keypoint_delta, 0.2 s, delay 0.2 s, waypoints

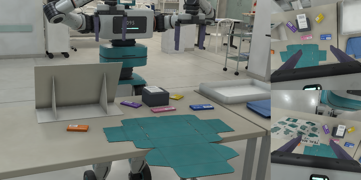R -117 235 1634, 0 100 0, 93 0 37, 128. L 278 265 1622, 0 100 0, 93 0 37, 128. Base. Camera 607, 1 29 96, 100 -3 0

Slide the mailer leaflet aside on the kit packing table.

R502507477532501554470498482 L484536500451499506548499493 B501500500
